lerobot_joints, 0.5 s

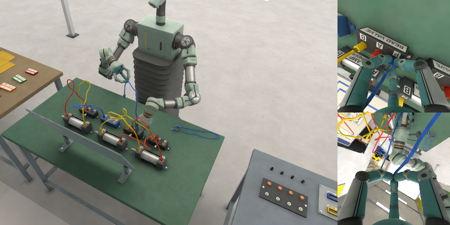R joints 37 16 -19 129 -143 97 55, 460 13 331, 34 88 -34, -93 36 0, 2, tips 0 -10 133, 8 6 132, -6 5 132. L joints 46 31 -49 91 83 -97 32, 570 156 53, 26 -26 -93, -72 58 -37, 8, tips 0 8 142, 14 -5 145, -10 -9 145. Torso joints 438. Base. Camera 1383 710 1234, -64 -28 -71, -45 89 6
{"right_j1.pos": 37.3, "right_j2.pos": 16.5, "right_j3.pos": -19.2, "right_j4.pos": 129.0, "right_j5.pos": -143.5, "right_j6.pos": 96.5, "right_j7.pos": 55.4, "right_grip.pos": 2, "right_thumb_x.pos": 0.0, "right_thumb_y.pos": -10.1, "right_thumb_z.pos": 133.3, "right_index_x.pos": 7.9, "right_index_y.pos": 5.8, "right_index_z.pos": 132.5, "right_middle_x.pos": -6.0, "right_middle_y.pos": 4.8, "right_middle_z.pos": 132.2, "left_j1.pos": 45.7, "left_j2.pos": 30.8, "left_j3.pos": -48.5, "left_j4.pos": 91.0, "left_j5.pos": 82.9, "left_j6.pos": -96.7, "left_j7.pos": 32.2, "left_grip.pos": 6, "left_thumb_x.pos": 0.0, "left_thumb_y.pos": 8.4, "left_thumb_z.pos": 142.2, "left_index_x.pos": 13.8, "left_index_y.pos": -4.6, "left_index_z.pos": 145.4, "left_middle_x.pos": -10.1, "left_middle_y.pos": -8.6, "left_middle_z.pos": 145.0, "t1.pos": 438.3, "forward.pos": 0.0, "left.pos": 0.0, "turn_left.pos": 0.0}

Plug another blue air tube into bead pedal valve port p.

{"right_j1.pos": 33.9, "right_j2.pos": 13.4, "right_j3.pos": -23.7, "right_j4.pos": 121.5, "right_j5.pos": -138.6, "right_j6.pos": 91.1, "right_j7.pos": 45.3, "right_grip.pos": 0, "right_thumb_x.pos": 0.0, "right_thumb_y.pos": -4.8, "right_thumb_z.pos": 130.0, "right_index_x.pos": 3.1, "right_index_y.pos": 1.7, "right_index_z.pos": 129.1, "right_middle_x.pos": -2.5, "right_middle_y.pos": 1.3, "right_middle_z.pos": 128.9, "left_j1.pos": 46.4, "left_j2.pos": 31.2, "left_j3.pos": -49.2, "left_j4.pos": 91.8, "left_j5.pos": 84.3, "left_j6.pos": -98.3, "left_j7.pos": 33.7, "left_grip.pos": 7, "left_thumb_x.pos": 0.0, "left_thumb_y.pos": 11.1, "left_thumb_z.pos": 142.0, "left_index_x.pos": 15.4, "left_index_y.pos": -5.5, "left_index_z.pos": 145.4, "left_middle_x.pos": -11.4, "left_middle_y.pos": -9.2, "left_middle_z.pos": 145.3, "t1.pos": 438.0, "forward.pos": 0.1, "left.pos": 0.0, "turn_left.pos": 0.0}
